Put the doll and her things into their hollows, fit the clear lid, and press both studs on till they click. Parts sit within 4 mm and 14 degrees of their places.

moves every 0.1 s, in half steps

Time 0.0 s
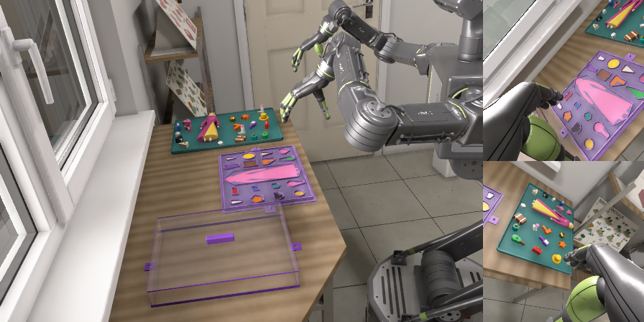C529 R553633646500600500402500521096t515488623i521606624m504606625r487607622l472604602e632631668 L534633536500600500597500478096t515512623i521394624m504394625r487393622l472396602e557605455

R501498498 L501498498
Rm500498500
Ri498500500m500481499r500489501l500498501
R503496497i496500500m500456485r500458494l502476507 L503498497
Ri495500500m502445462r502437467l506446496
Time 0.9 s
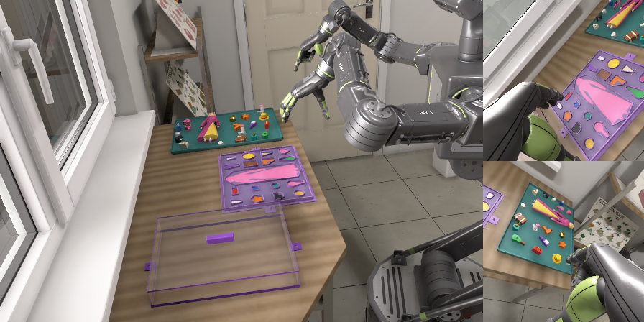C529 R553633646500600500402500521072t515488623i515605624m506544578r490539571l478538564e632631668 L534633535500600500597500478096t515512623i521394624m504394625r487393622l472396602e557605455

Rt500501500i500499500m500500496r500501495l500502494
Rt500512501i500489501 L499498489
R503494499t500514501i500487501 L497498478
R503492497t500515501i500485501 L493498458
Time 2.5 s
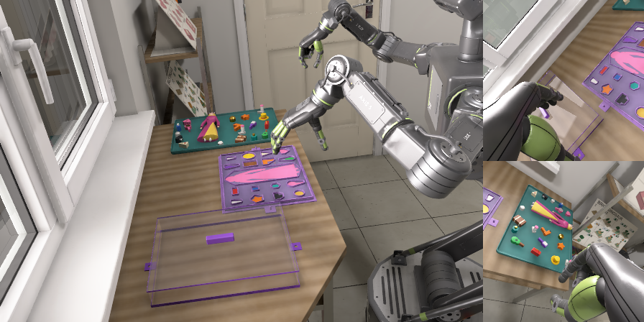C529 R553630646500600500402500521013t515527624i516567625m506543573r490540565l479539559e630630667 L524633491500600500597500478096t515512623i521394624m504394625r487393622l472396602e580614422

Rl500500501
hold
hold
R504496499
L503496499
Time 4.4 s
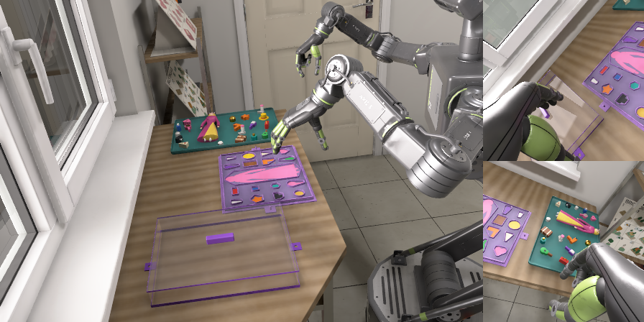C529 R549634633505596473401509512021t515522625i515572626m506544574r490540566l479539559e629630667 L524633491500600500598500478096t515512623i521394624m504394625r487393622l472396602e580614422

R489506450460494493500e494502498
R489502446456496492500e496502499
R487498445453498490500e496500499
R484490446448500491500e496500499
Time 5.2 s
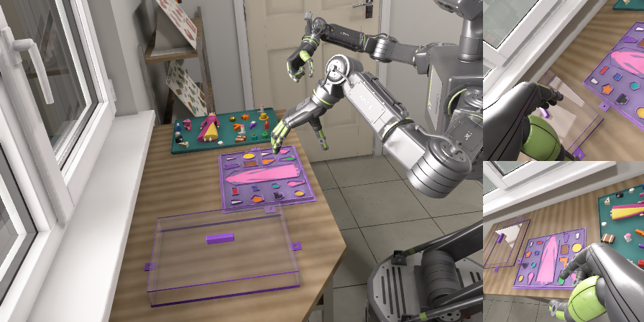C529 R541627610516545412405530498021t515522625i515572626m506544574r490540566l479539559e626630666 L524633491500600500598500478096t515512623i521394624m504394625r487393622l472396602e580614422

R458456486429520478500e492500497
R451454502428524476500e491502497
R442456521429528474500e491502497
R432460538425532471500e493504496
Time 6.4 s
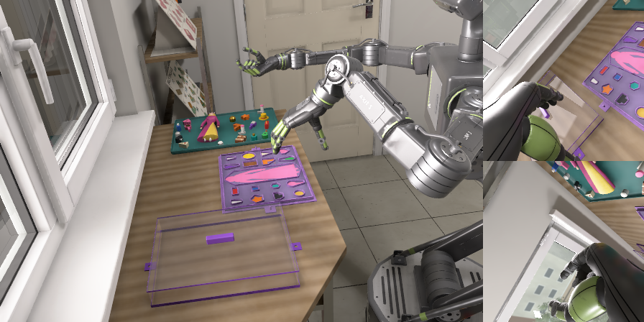C529 R488617653426433491440571463021t515522625i515572626m506544574r490540566l479539559e616631661 L524633491500600500598500478096t515512623i521394624m504394625r487393622l472396602e580614422

R443546531406536460500
R454556525405538464500
R465564518408540467500e456496473
R478568509413540471500
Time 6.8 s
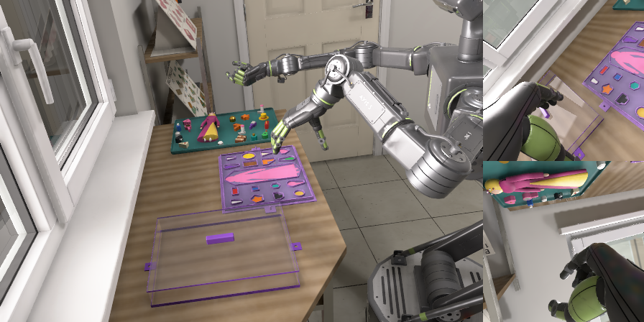C529 R478632661419469549442550436021t515522625i515572626m506544574r490540566l479539559e607631656 L524633491500600500598500478096t515512623i521394624m504394625r487393622l472396602e580614422

R490564505415542476500e467494474
R502568507415546476500e470488475
R517560518416548480500e476480483
R530550529416550486500e487474494
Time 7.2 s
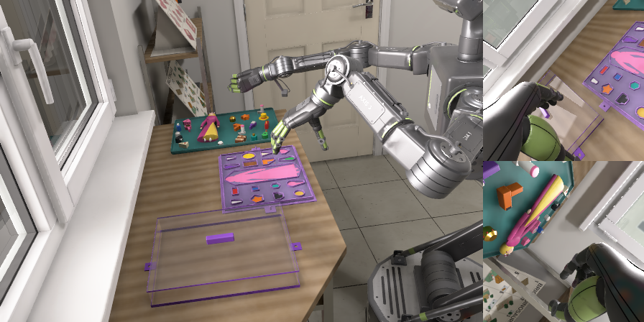C529 R479649665440524577425518436021t515522625i515572626m506544574r490540566l479539559e601628652 L524633491500600500598500478096t515512623i521394624m504394625r487393622l472396602e580614422

R540538539417552489500e498472499
R542530537420552492500e499470502
R543524529425552496500e501470503
R544524521430552495500e501474503 Le500498500
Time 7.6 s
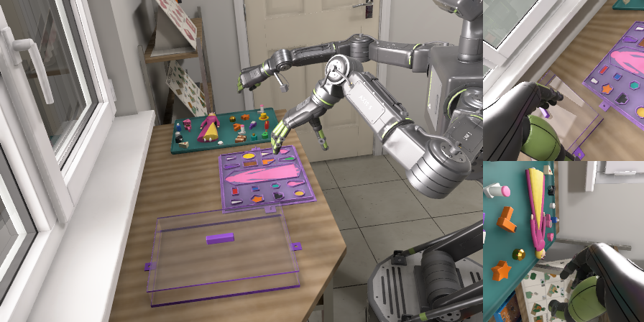C529 R489658671471570566406492467021t515522625i515572626m506544574r490540566l479539559e601622652 L524632491500600500597500478096t515512623i521394624m504394625r487393622l472396602e580614422

R541512516435550497500e499472502
R539512511442548497500e502476501
R533502507448546497500e501478498
R533502503453542497500e503480499
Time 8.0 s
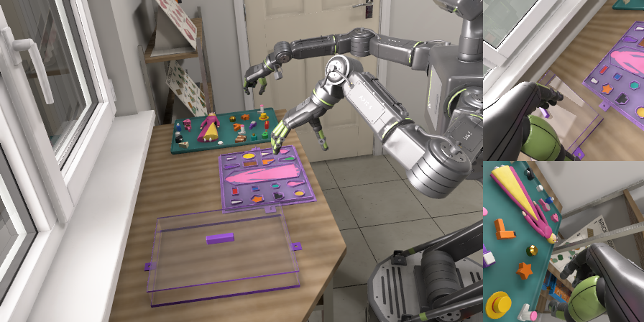C529 R499661672493594533401489510021t515522625i515572626m506544574r490540566l479539559e602615653 L524633491500600500598500478096t515512623i521394624m504394625r487393622l472396602e580614422

R528496499458538499500e500482500
R525496500463534498500e500488500
R522494499469530498500e498488499
R519496500475526498500e503486499
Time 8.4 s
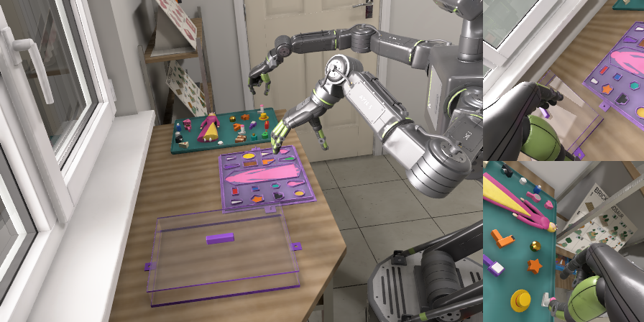C529 R503661671499599511406495533021t515522625i515572626m506544574r490540566l479539559e603613653 L524632491500600500597500478096t515512623i521394624m504394625r487393622l472396602e580614422

R515494499479522499500
R513496498484516499500
R509494499490510499500
R504496499494506500500
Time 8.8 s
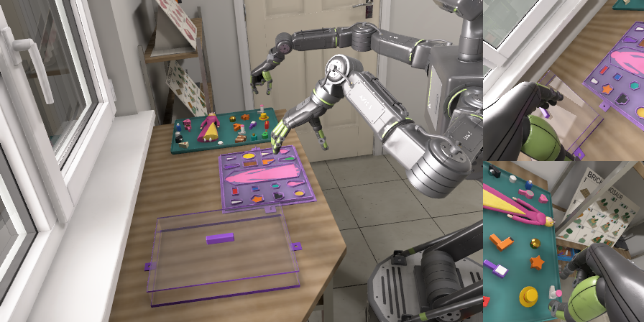C529 R505661671500600501410500543021t515522625i515572626m506544574r490540566l479539559e604612654 L524633491500600500598500478096t515512623i521394624m504394625r487393622l472396602e580614422

hold
hold
hold
R503506499
R501518496
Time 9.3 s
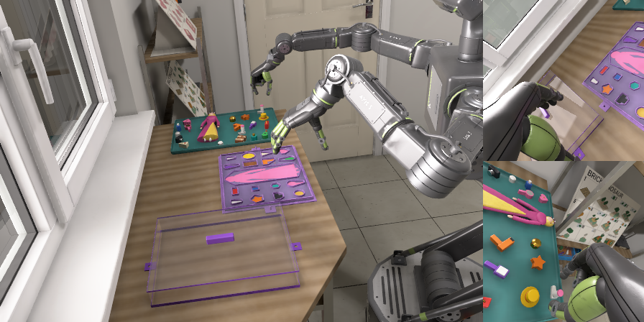C529 R505662670500600500410500544021t515522625i515572626m506544574r490540566l479539559e604612654 L524633491500600500598500478096t515512623i521394624m504394625r487393622l472396602e580614422

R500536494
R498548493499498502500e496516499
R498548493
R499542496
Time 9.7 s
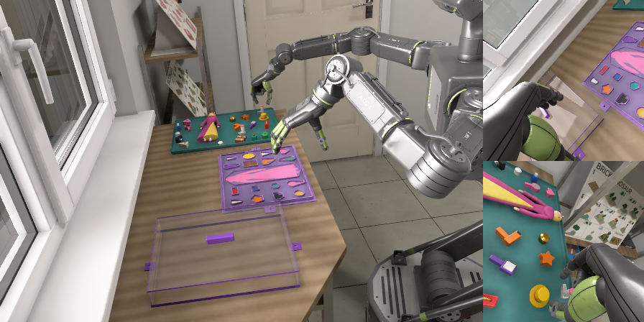C529 R504672669499600499410500543021t515522625i515572626m506544574r490540566l479539559e603616654 L524633491500600500598500478096t515512623i521394624m504394625r487393622l472396602e580614422

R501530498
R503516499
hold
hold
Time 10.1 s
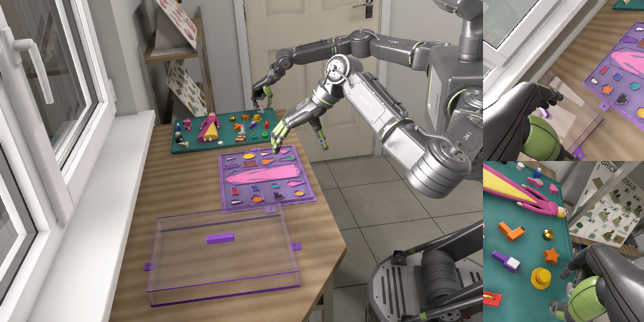C529 R504675669499600500410499543021t515522625i515572626m506544574r490540566l479539559e603618653 L524632491500600500598500478096t515512623i521394624m504394625r487393622l472396602e580614422

hold
hold
R496488499
R489480496500502500500
R473484491500504500500
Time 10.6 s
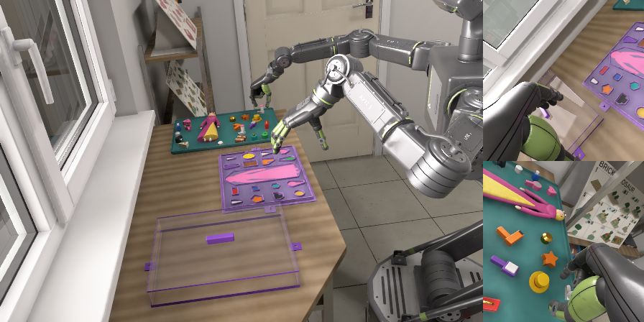C529 R502673669499600499410499544021t515522625i515572626m506544574r490540566l479539559e602617652 L524632491500600500598500478096t515512623i521394624m504394625r487393622l472396602e580614422

R462498487500506500500
R470510490
R487512496500502500500
R500506500
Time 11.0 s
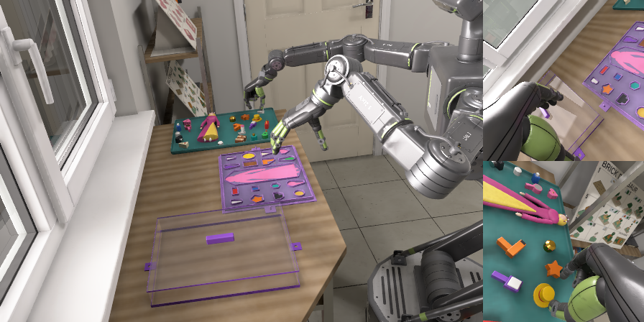C529 R497675667500600499411500546021t515522625i515572626m506544574r490540566l479539559e594620646 L524633491500600500598500478096t515512623i521394624m504394625r487393622l472396602e580614422

hold
hold
hold
R503514499
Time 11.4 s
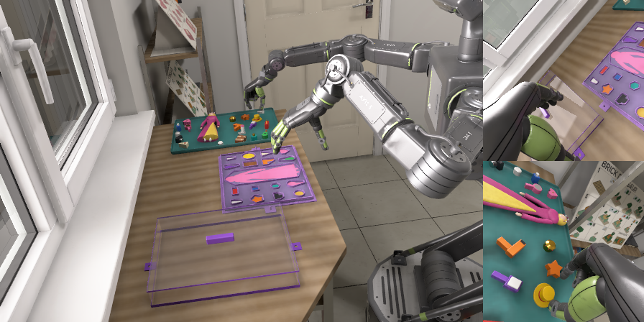C529 R497675667499600499411500546021t515522625i515572626m506544574r490540566l479539559e594620646 L524632491500600500598500478096t515512623i521394624m504394625r487393622l472396602e580614422

R503530499 L502498501
R502538501
R502536501499502502500t501503500i500499500
R503526499t501507499i500495499m500500499r500500499l500500499
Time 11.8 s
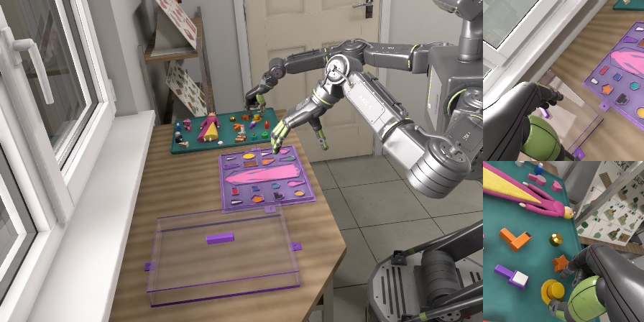C529 R497684667499600499412500547019t515523625i515571626m506544574r490540566l479539559e594624645 L524633491500600500598500478096t515512623i521394624m504394625r487393622l472396602e580614422

R504514501t500506500i499495500m500500501r499500500l500499500
R504504501t500505500i500496500r499500500l500500501
Rt500503500i500496500m500500501r500500501l500500501
R503498499t500504500i500495500
Rt500504500i500495500
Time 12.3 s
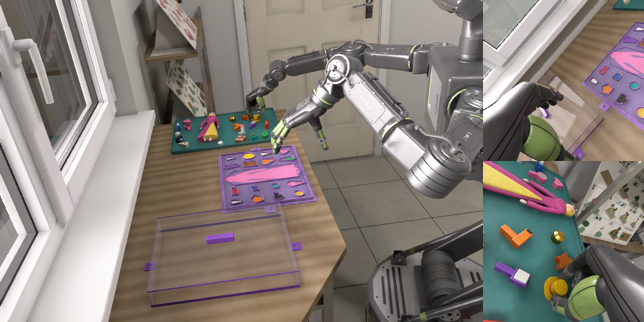C529 R497685667499600499412499547010t515529625i515565626m506543575r490540567l478539560e594625645 L524632491500600500598500478096t515512623i521394624m504394625r487393622l472396602e580614422

Rt500502499i500498499m500500499r500500499
Rt500506498i501494498m500500498r500500498l501500498
Rt501511497i502490497m500500497r500500497l501500497
R503496499t501511497m500500497r500500497
R503484499t501511497i501489497m500500497r500500497l501500497
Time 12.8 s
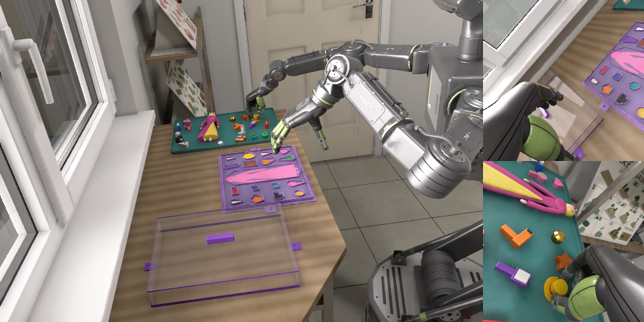C529 R497685667499600499412500547008t515531624i516564625m506544572r490540564l479539557e594625645 L524633491500600500598500478096t515512623i521394624m504394625r487393622l472396602e580614422

R502468501m500500497r500500497
R501442496m500500497r500500497l501500498e500468500 Le497500501
R499428483m500500497r500500497l500500498e502456501
R494440441500498500500
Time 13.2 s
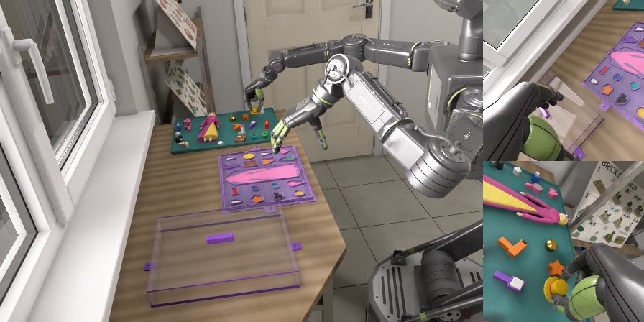C529 R496674666499600499412499547008t515531624i515564625m506544568r490540560l479539555e595618646 L524632491500600500597500478096t515512623i521394624m504394625r487393622l472396602e580614422

R491468400m500500497r500501497l500500498
R486484377
R487494375500498500500m500500497l500501498e475480468
R487496375
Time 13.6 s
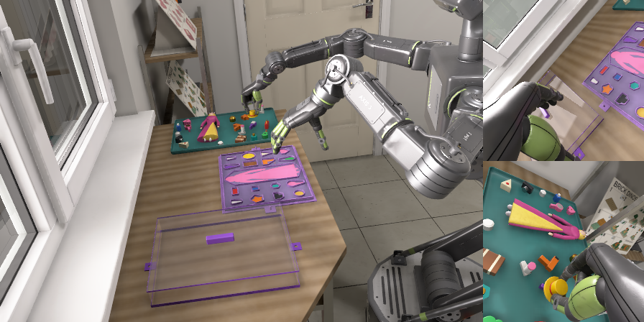C529 R494670641499600499411499546008t515531624i515564625m506544565r490541558l479540552e592613642 L524633491500600500598500478096t515512623i521394624m504394625r487393622l472396602e580614422

R489498376500498500500m500501498r499501499l500501499
R489498376501498498500
R487498375500496500500e464494439
R487498375r500501499l500501499e464494433
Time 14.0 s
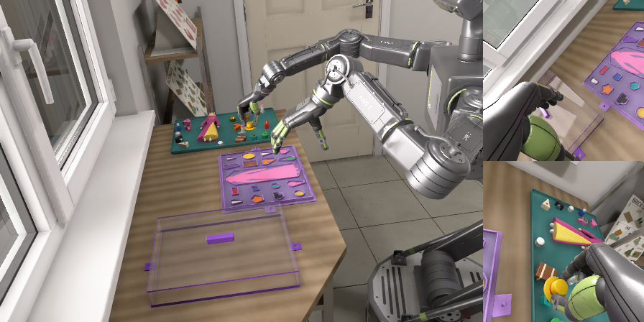C529 R490670614499600499410500544009t515531624i515564625m507545563r490542557l478540552e585611631 L524633491500600500598500478096t515512623i521394624m504394625r487393622l472396602e580614422

R490500380500498500500e464500427
R490508391e466508425
R492520411e474516434
R495536446e485522457
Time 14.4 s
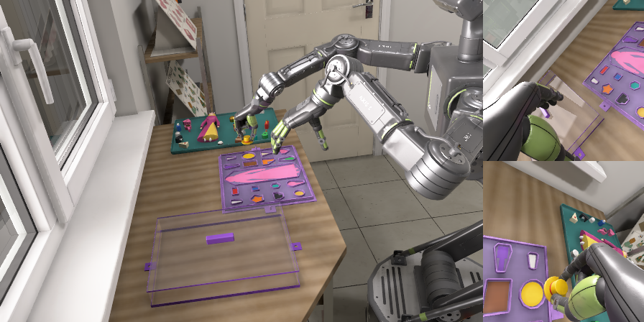C529 R488673590500600499410500543009t515531624i515564625m507545563r490542556l478541551e578612616 L524632491500600500598500478096t515512623i521394624m504394625r487393622l472396602e580614423

R500544481
R503534499
R502518501
R502506501
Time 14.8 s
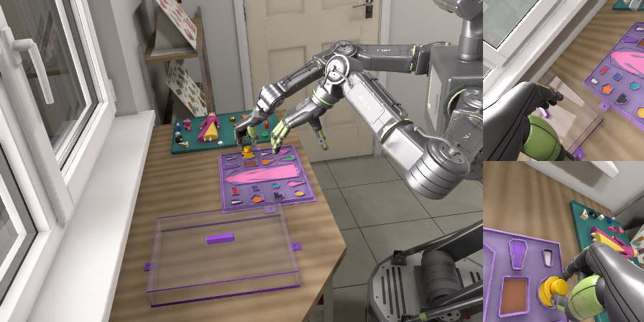C529 R487680587500600499410500543009t515531624i515564625m507545563r490542556l478541551e576616614 L524633491500600500597500478096t515512623i521394624m504394625r487393622l472396602e580614423

hold
hold
hold
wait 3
R503496503
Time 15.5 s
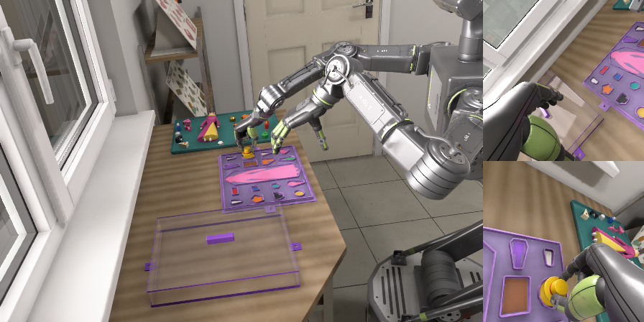C529 R487681587500600499410500543009t515531624i515564625m507545563r490542556l478541551e576617614 L524633491500600500598500478096t515512623i521394624m504394625r487393622l472396602e580614423

hold
hold
hold
R504502501
R504506499
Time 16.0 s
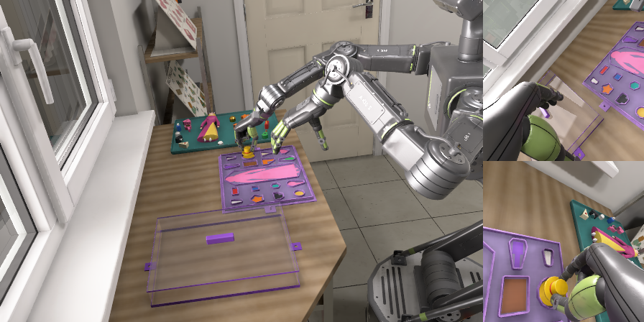C529 R487681587500600499410500543009t515531624i515564625m507545563r490542556l478541551e577617614 L524633491500600500598500478096t515512623i521394624m504394625r487393622l472396602e580614423

R504510499
R504510501
R504510501
R504508501t500508498i501492498r500501500
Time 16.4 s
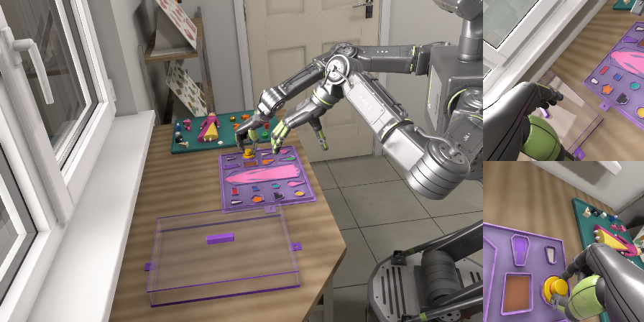C529 R488684587500600499410500543009t515531624i515564625m507545563r490542556l478541551e576618614 L524633491500600500598500478096t515512623i521394624m504394625r487393622l472396602e580614423

Rt500503499i501497499r500501500
R502500501t500499500i500501500r500499500
Rt500497500i500503500r500499500
Rt500495500i500505500
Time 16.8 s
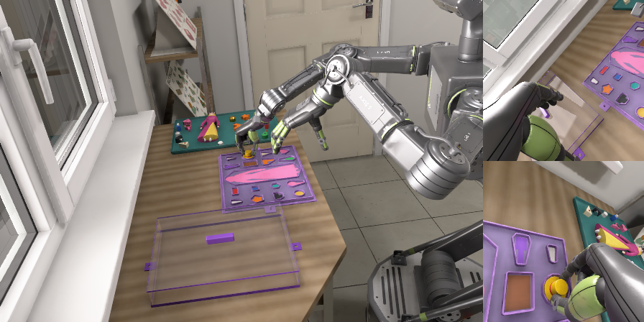C529 R488684587500600499410500543012t515529624i515567625m507545563r490542556l478541551e576619614 L524633491500600500598500478096t515512623i521394624m504394625r487393622l472396602e580614423

hold
Ri500502500
Rt500496500
R504496501t500495500
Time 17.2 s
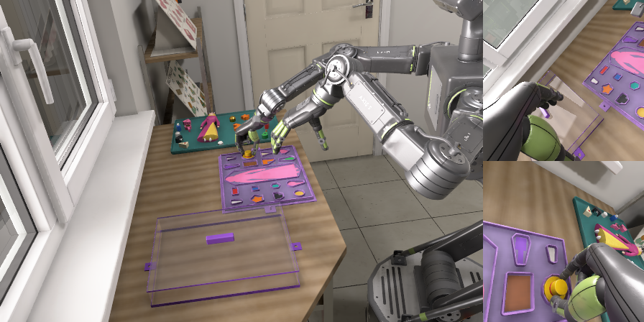C529 R488684587500600499410500543016t515526623i515569625m507545563r490542556l478541551e576618614 L524633491500600500598500478096t515512623i521394624m504394625r487393622l472396602e580614423

R504486501t500495501
R503472503t500496501m500500501
R504450508500498500500t500499500m500499505r500498503l500500503
R508436520500496500500m500500506r500499506l500499503
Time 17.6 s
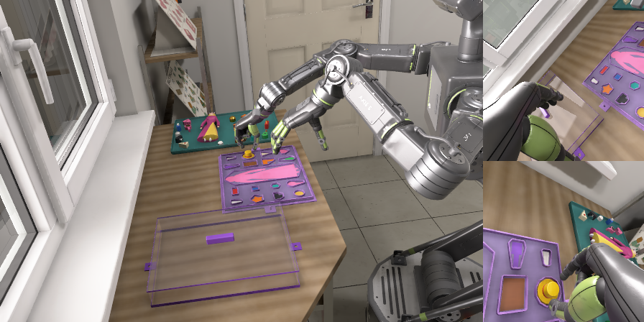C529 R488677588500600500409500542019t515523624i515570625m507544566r490541558l478541552e577616615 L524633491500600500598500478096t515512623i521394624m504394625r487393622l472396602e580614423

R523448552500492500500m500500506r500499505l501498506e524462554
R536470586500486500500t500501500m500500507r500500507l501498507
R545486606500482500500t500505499i500495499m500499504r500500504l501499504
R545496606498482499500t500499500i500501500m500500503r500500503l500500503
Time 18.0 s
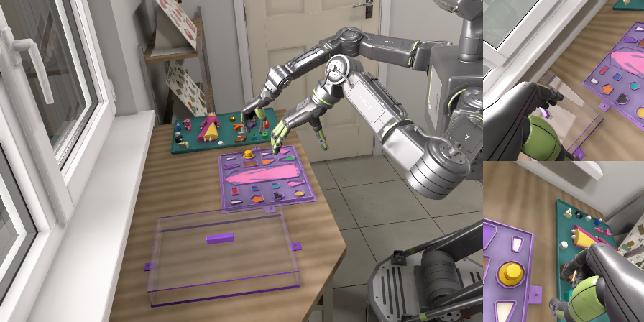C529 R496671606499600500405499532015t515526624i515568625m507543573r490540565l479539559e585610632 L524632491500600500597500478096t515512623i521394624m504394625r487393622l472396602e580614423

R541498598498482499500t500503500i500497500l500500501e555500580
R538502589500484500500t500498501i500502501r500500501e554502567
R533506572500486500500e544506551
R524514553500490500500
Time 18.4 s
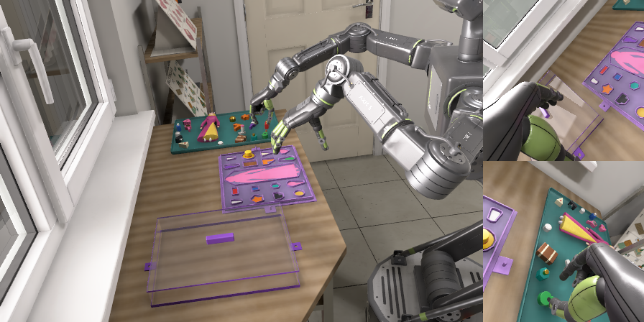C529 R503672624499600499402499521017t515524624i515569626m507544574r490540566l479539560e597610647 L524633491500600500598500478096t515512623i521394624m504394625r487393622l472396602e580614422

R513516530
R506516513500498500500
hold
R502500501
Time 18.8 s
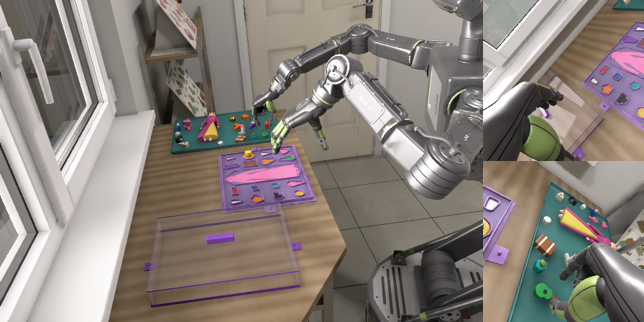C529 R504675626499600500402499520018t515524624i515570626m507544574r490540566l479539560e599612650 L524633491500600500598500478096t515512623i521394624m504394625r487393622l472396602e580614423

hold
R502498501
R502498501
hold
hold
R501498498
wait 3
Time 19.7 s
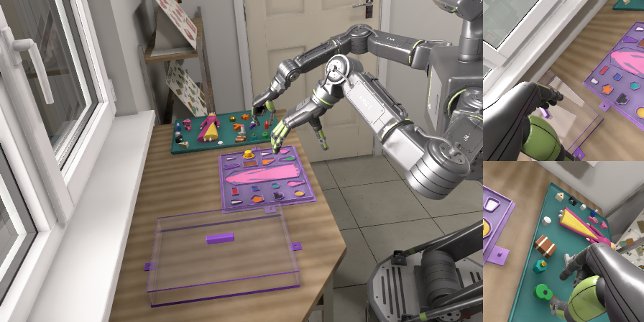C529 R504675626499600500402499520018t515524624i515570626m507544574r490540566l479539560e599612649 L524633491500600500598500478096t515512623i521394624m504394625r487393622l472396602e580614423

R504516501
R504532501
R504540501
R502538501t500501500i500498500
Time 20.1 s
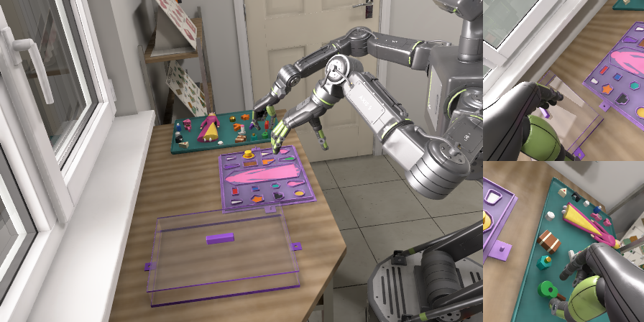C529 R504681626499600499402499520018t515524624i515570626m507544574r490540566l479539560e598615649 L524633491500600500598500478096t515512623i521394624m504394625r487393622l472396602e580614423

R503530499t500506499i500494499r500500499l500500499
R502516501t500505500i500494500r499500500l501500500
R502506501t500504500i500495500r500500501
Rt500503500i500496500r500500501
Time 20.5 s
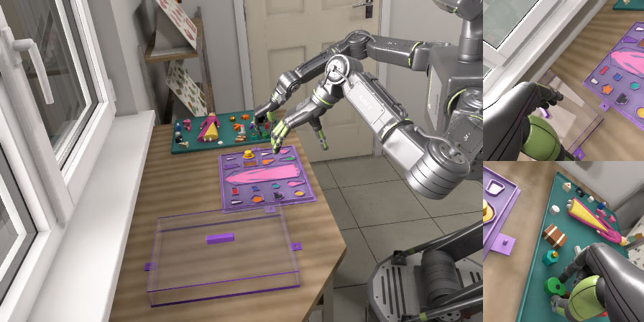C529 R504686626499600499402499520010t515529624i515564626m507544574r490540566l479539559e598618649 L524633491500600500598500478096t515512623i521394624m504394625r487393622l472396602e580614423

Rt500504500i500494500
hold
Rt500499500i500498500
Rt500504499i501495498r500500499
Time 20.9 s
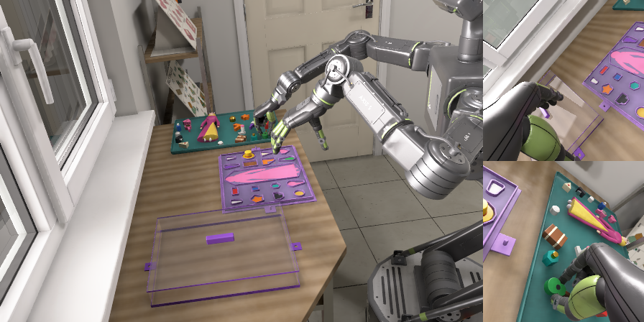C529 R504686626499600499402499520007t515530624i515560626m507544574r490540566l479539560e598618649 L524633491500600500598500478096t515512623i521394624m504394625r487393622l472396602e580614423

Rt501509498i502491497m500500497r500500497l500500498
R502496501t501512496i502490496l500500497
R502484501m500500497r500500497
R502466501t501512497i501489497m500500497r500500497l501500497e504482501
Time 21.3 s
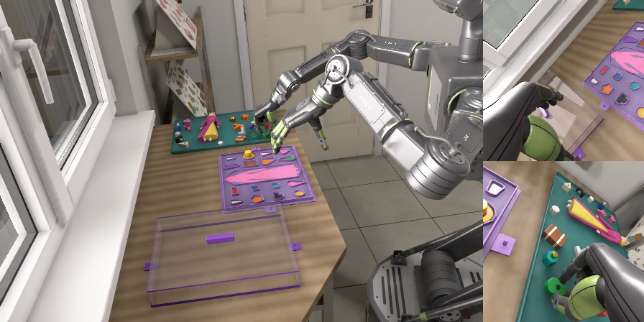C529 R504684626499600499402499520005t515532624i516559625m507544571r490540563l479539557e598616649 L524633491500600500598500478096t515512623i521394624m504394625r487393622l472396602e580614423

R505442497500498500500i501489497m500500497r500500497e506468502
R507428492500492500500m500500497r500500497l501501498
R511442472500472500500i502488496m500500497r500500497l500500498
R518468453500450500500
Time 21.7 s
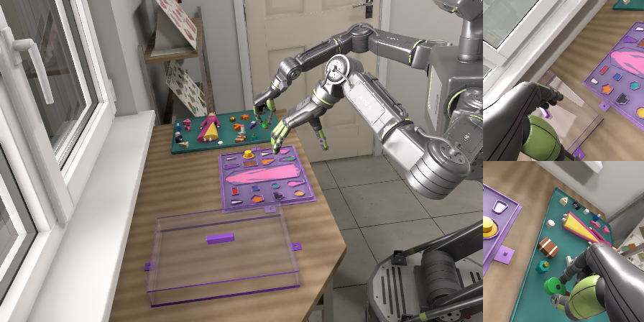C529 R505673624499600500401499511005t515532624i516559626m507544567r490540560l479540554e600611650 L524632491500600500597500478096t515512623i521394624m504394625r487393622l472396602e580614423

R521486444500440500500m500500497r500501497l500500498
R522494442498438499500
R522498440498438499500m500500497l500501499
R522500442500438500500e493520496
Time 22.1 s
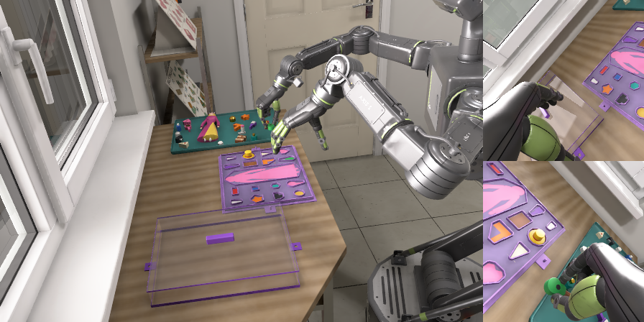C529 R509671611499600499406499466005t515532624i516559626m507544564r490541557l479540552e601615652 L524633491500600500598500478096t515512623i521394624m504394625r487393622l472396602e580614423

R522498442500436500500m500501498r499501499l500501499e487518489
R522498440500436500500e479520482
R522498442500438500500
R522498442500438500500r500502499l500501499
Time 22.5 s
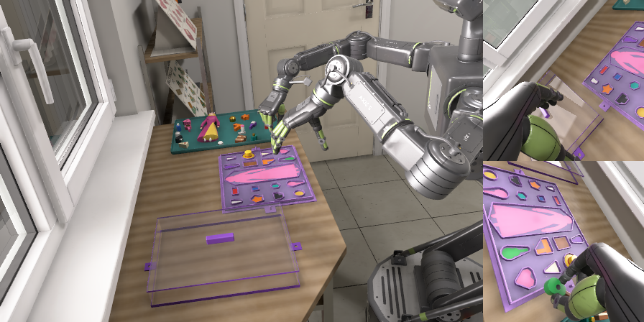C529 R514671596499600499436499423006t515532624i516559626m507545562r490542556l478541551e596620647 L524633491500600500598500478096t515512623i521394624m504394625r487393622l472396602e580614423

R524498443500436500500
R524498443500436500500
R522498442500438500500
R522500442500438500500e464506450
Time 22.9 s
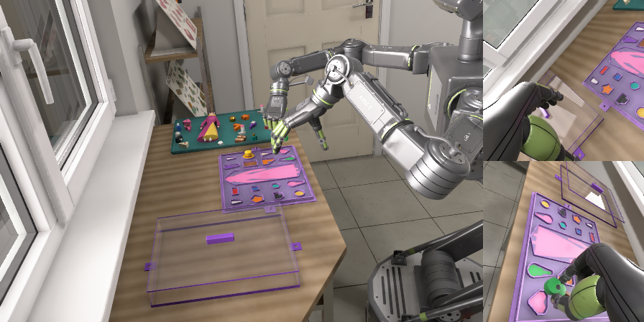C529 R518671585499600500473499404006t515532624i516559626m507545562r490543556l478542550e590623640 L524633491500600500598500478096t515512623i521394624m504394625r487393622l472396602e580614423

R519508449500444500500 Le503494499
R517518457500454500500
R511534474500472500500
R508548490500488500500
